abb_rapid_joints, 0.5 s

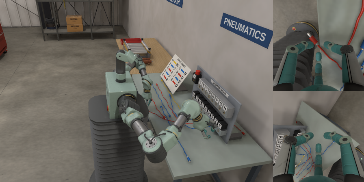R joints 144 84 -118 123 -124 93 11, 454 -428 329, 62 1 -79, -79 0 -62, 32, tips 0 -24 147, 21 12 146, -21 12 147. L joints 92 62 -121 144 -139 86 87, 286 267 35, 0 0 -100, 90 44 0, 30, tips 0 24 147, 19 -12 147, -19 -11 147. Torso joints 405. Base. Camera -142 -1183 1112, 19 83 -52, 98 -20 4
T_ROB_R: MoveAbsJ [143.6,84.3,-118.4,123.2,-123.5,93.3,10.9], vmax, fine, tool0;
T_ROB_R: g_MoveTo 31.9;
T_ROB_R: Set_thumb [0.0,-23.7,146.9];
T_ROB_R: Set_index [21.0,12.1,146.4];
T_ROB_R: Set_middle [-20.7,12.0,146.6];
T_ROB_L: MoveAbsJ [91.6,61.7,-121.2,143.7,-139.2,85.6,86.7], vmax, fine, tool0;
T_ROB_L: g_MoveTo 30.3;
T_ROB_L: Set_thumb [0.0,24.2,146.5];
T_ROB_L: Set_index [19.4,-12.0,146.8];
T_ROB_L: Set_middle [-19.5,-11.0,147.0];
Set_torso [404.6];
Set_base [0.0,0.0,0.0];

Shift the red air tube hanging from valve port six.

T_ROB_R: MoveAbsJ [143.6,84.5,-118.4,123.4,-123.6,93.3,11.0], vmax, fine, tool0;
T_ROB_R: g_MoveTo 31.6;
T_ROB_R: Set_thumb [0.0,-24.3,147.0];
T_ROB_R: Set_index [20.9,11.9,146.4];
T_ROB_R: Set_middle [-20.7,12.1,146.6];
T_ROB_L: MoveAbsJ [89.0,49.1,-114.8,139.7,-136.5,88.3,102.6], vmax, fine, tool0;
T_ROB_L: g_MoveTo 33.6;
T_ROB_L: Set_thumb [0.0,25.5,146.6];
T_ROB_L: Set_index [21.3,-12.1,146.9];
T_ROB_L: Set_middle [-21.8,-12.3,147.1];
Set_torso [405.8];
